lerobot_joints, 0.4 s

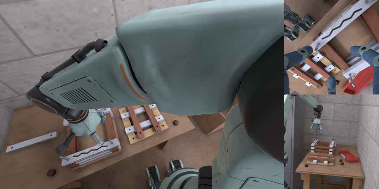R joints -55 7 110 -10 58 33, 238 337 236, 1 0 -100, 89 45 1, 80, tips 0 -48 147, 41 24 146, -42 24 147. Torso joints 242. Base. Head -13 53. Camera 47 194 681, 59 -13 -80, -22 -98 0
{"j1.pos": -55.4, "j2.pos": 7.1, "j3.pos": 109.9, "j4.pos": -9.6, "j5.pos": 57.6, "j6.pos": 33.4, "grip.pos": 56, "thumb_x.pos": 0.0, "thumb_y.pos": -48.3, "thumb_z.pos": 146.8, "index_x.pos": 41.2, "index_y.pos": 23.7, "index_z.pos": 146.4, "middle_x.pos": -41.5, "middle_y.pos": 24.3, "middle_z.pos": 146.5, "t1.pos": 241.8, "forward.pos": 0.0, "left.pos": 0.0, "turn_left.pos": 0.0, "pan.pos": -12.5, "tilt.pos": 52.8}

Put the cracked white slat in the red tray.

{"j1.pos": -61.3, "j2.pos": 13.3, "j3.pos": 106.8, "j4.pos": -9.6, "j5.pos": 55.0, "j6.pos": 56.2, "grip.pos": 56, "thumb_x.pos": 0.0, "thumb_y.pos": -49.1, "thumb_z.pos": 146.8, "index_x.pos": 41.3, "index_y.pos": 23.8, "index_z.pos": 146.4, "middle_x.pos": -40.8, "middle_y.pos": 24.5, "middle_z.pos": 146.5, "t1.pos": 241.8, "forward.pos": -0.1, "left.pos": -0.1, "turn_left.pos": 0.0, "pan.pos": -12.5, "tilt.pos": 52.7}
